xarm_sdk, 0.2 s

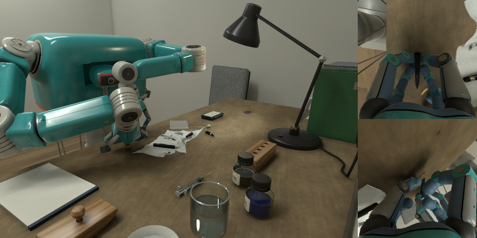R 354 -99 15, -56 36 -75, -63 40 66, 7, tips 0 0 123, 19 0 91, 0 20 91, -19 0 91. L 308 -9 24, 1 19 -98, 58 80 16, 15, tips 0 14 122, 14 0 122, 0 -14 122, -14 0 122. Camera 930 -500 315, -63 72 -31, 75 66 -1
right.set_servo_cartesian([353.9, -98.7, 15.4, 138.4, 0.0, -122.5])
right.set_gripper_position(45)
right.move_thumb(0.0, -0.3, 123.3)
right.move_index(18.9, 0.0, 91.4)
right.move_middle(0.0, 19.8, 91.3)
right.move_ring(-19.4, 0.0, 90.7)
left.set_servo_cartesian([308.2, -9.2, 23.9, 170.6, -6.0, 145.2])
left.set_gripper_position(100)
left.move_thumb(0.0, 14.4, 122.5)
left.move_index(14.0, 0.0, 122.3)
left.move_middle(0.0, -13.9, 121.9)
left.move_ring(-14.2, 0.0, 122.1)

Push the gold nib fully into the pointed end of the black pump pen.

right.set_servo_cartesian([353.2, -97.8, 14.6, 138.4, 0.0, -121.4])
right.move_index(18.9, 0.0, 91.2)
right.move_middle(0.0, 19.8, 91.4)
right.move_ring(-19.0, 0.0, 91.3)
left.set_servo_cartesian([308.6, -9.7, 25.3, 170.0, -6.0, 145.2])
left.set_gripper_position(0)
left.move_thumb(0.0, 10.0, 120.5)
left.move_index(6.8, 0.0, 119.2)
left.move_middle(0.0, -7.8, 119.0)
left.move_ring(-7.3, 0.0, 119.1)
